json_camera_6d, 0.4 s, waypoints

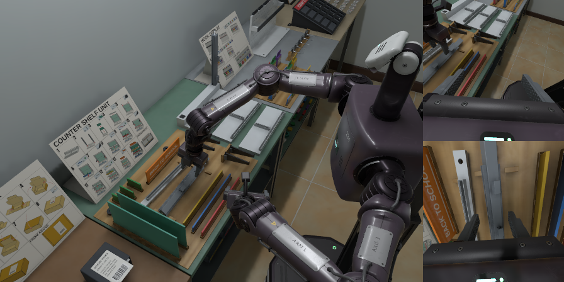R -85 116 1406, -15 65 75, 85 47 -24, 55. L 116 167 1139, 13 -14 98, 99 10 -12, 110. Base. Camera 1137, 0 -72 -69
{"right": {"position": [-0.085, 0.116, 1.406], "rotation": [0.511, -0.596, 0.619, 0.847, 0.474, -0.242], "gripper": 0.055}, "left": {"position": [0.116, 0.167, 1.139], "rotation": [0.081, -0.986, -0.149, 0.988, 0.099, -0.117], "gripper": 0.110}, "base": [0.000, 0.000, 0.000]}

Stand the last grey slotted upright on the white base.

{"right": {"position": [-0.092, 0.155, 1.455], "rotation": [0.495, -0.601, 0.627, 0.845, 0.502, -0.186], "gripper": 0.055}, "left": {"position": [0.116, 0.167, 1.139], "rotation": [0.081, -0.986, -0.147, 0.988, 0.099, -0.117], "gripper": 0.110}, "base": [0.000, 0.000, 0.000]}
